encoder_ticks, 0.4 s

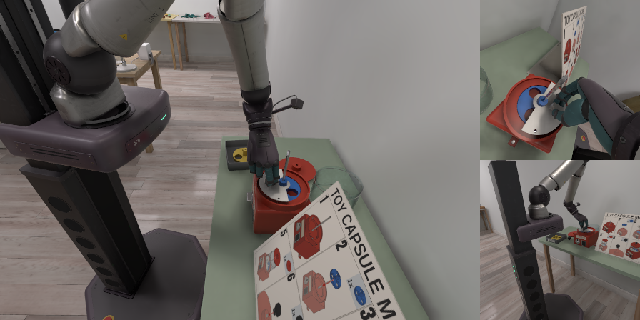R joints 5 56 41 116 93 -70 -8, 444 85 870, 12 4 -99, 27 -96 -1, 6, tips 16 35 124, 24 57 125, 8 55 125, -10 43 56, -22 42 51. Torso joints 744. Base. Camera 454 -388 1293, -15 77 -61, 98 22 3
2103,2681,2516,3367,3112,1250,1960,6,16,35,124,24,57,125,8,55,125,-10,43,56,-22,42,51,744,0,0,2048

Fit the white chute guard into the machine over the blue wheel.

2103,2693,2510,3362,3106,1258,1969,0,16,55,117,22,50,123,6,43,119,-11,42,56,-21,41,51,744,0,0,2048
